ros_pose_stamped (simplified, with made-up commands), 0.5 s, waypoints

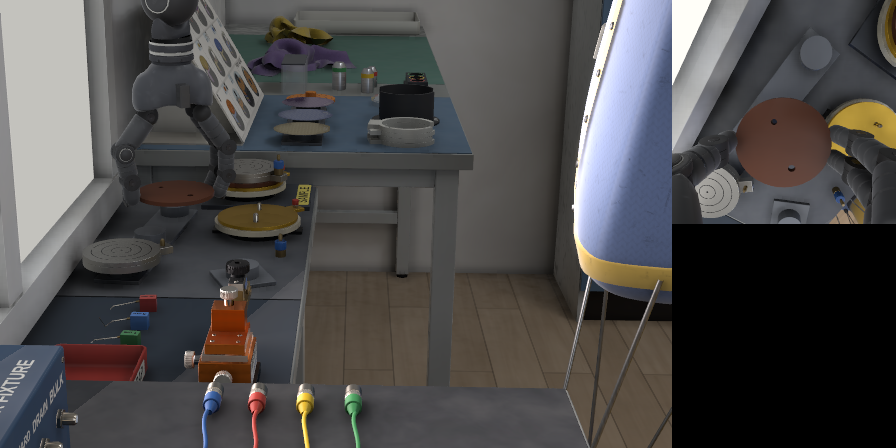R 727 -83 82, 1 -1 -100, -77 -64 0, 101, tips 0 -64 177, 15 59 178, -15 60 178. Camera 200 1361 512, 19 -93 -30, -98 -20 1
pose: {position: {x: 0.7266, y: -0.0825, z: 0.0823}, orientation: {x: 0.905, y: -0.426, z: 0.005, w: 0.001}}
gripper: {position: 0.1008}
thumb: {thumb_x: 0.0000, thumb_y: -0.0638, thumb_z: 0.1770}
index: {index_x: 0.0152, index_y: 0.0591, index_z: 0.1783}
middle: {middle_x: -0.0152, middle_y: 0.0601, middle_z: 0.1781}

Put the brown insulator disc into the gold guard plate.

pose: {position: {x: 0.6428, y: -0.1413, z: 0.0763}, orientation: {x: 0.682, y: -0.732, z: 0.000, w: 0.004}}
gripper: {position: 0.0863}
thumb: {thumb_x: 0.0000, thumb_y: -0.0394, thumb_z: 0.1759}
index: {index_x: 0.0152, index_y: 0.0417, index_z: 0.1774}
middle: {middle_x: -0.0152, middle_y: 0.0394, middle_z: 0.1772}
